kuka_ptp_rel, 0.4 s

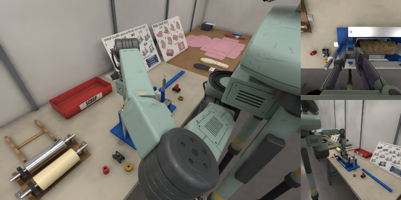R joints -95 108 67 131 62 94 -40, 520 130 944, 0 0 -100, -1 -100 0, 23. Torso joints 606. Base. Camera 195 463 1385, 44 -62 -65, -81 -59 3

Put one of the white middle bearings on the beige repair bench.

PTP_REL {A1 -1.85, A2 3.11, A3 -8.61, A4 -5.11, A5 -7.46, A6 6.20, A7 2.25}
GRIP(13.8)
